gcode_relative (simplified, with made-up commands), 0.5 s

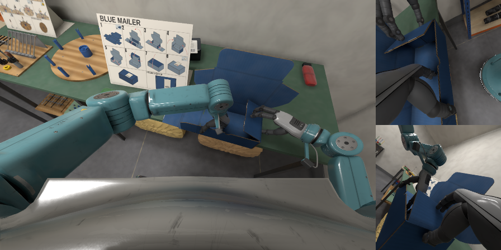R 368 -273 901, 40 46 -80, 55 58 60, 66, tips 16 5 125, 20 85 126, 4 86 125. L 369 -91 847, -7 45 -89, -31 84 44, 96, tips 22 -7 124, 22 -116 120, 2 -123 123. Base. Head 0 63. Camera 120 0 1369, 46 0 -89, 0 -100 0

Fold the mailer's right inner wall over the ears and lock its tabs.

T1 G91 G1 X2.7 Y7.5 Z-8.1 A-18.3 B-5.6 C8.1 S69.2
T1 M100 (thumb) -0.8 -4.4 -0.3
T1 M100 (index) 0.8 2.3 -0.1
T2 G91 G1 X0.0 Y0.0 Z0.0 A0.0 B0.0 C0.0 S95.4
